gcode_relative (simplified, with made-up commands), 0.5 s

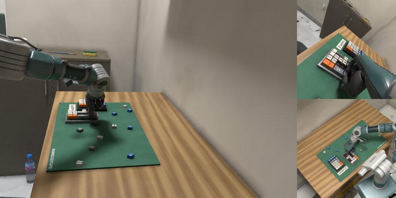R 488 -49 31, -2 1 -100, -18 98 1, 5, tips 18 32 107, 19 59 108, 7 45 65, -10 42 58, -22 41 52. Base. Camera 634 -1065 463, 8 95 -32, 99 -5 9

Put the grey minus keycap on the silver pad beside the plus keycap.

G91 G1 X1.1 Y-2.3 Z7.8 A-0.2 B-0.1 C0.0 S9.4
M100 (thumb) -0.2 -5.5 2.2
M100 (index) -0.8 8.5 2.1
M100 (middle) 0.0 0.0 1.0
M100 (ring) 0.0 -0.1 1.0
